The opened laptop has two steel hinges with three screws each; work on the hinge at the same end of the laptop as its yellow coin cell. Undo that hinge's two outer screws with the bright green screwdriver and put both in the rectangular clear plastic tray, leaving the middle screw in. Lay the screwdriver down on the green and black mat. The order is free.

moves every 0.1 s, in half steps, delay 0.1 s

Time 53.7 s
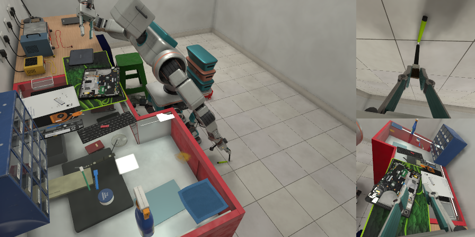C543 R367635581514554417431446453040e346660694 L616859541559580512480500598021e551732505

L470500494
L470500495
L472500494
L472500494
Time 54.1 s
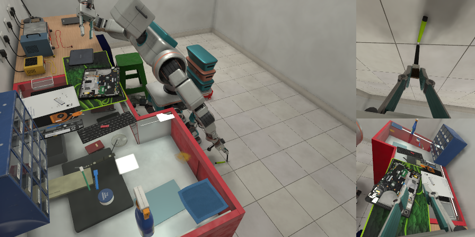C543 R367635581514554417431446453040e346660694 L611859540559580512480500598021e549731502

L472500494
L470500494
L472500494
L472500494e496498488
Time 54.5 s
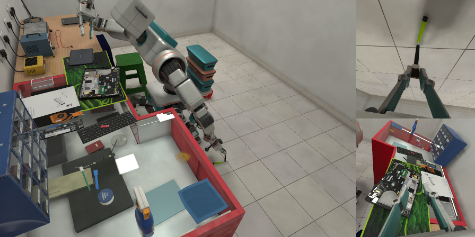C543 R367635581514554417431446453040e346660694 L606859539559580512480500598021e548731499

L474500495e499498491
L481500495
hold
hold
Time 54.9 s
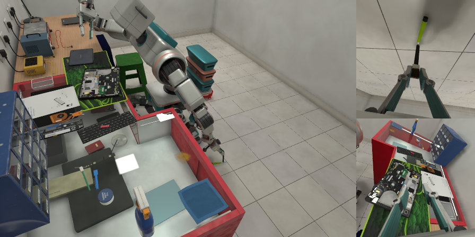C543 R367635581514554417431446453040e346660694 L602858538559580512480500598021e547730498

hold
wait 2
L492500499
L484500498501502498500
L476502496
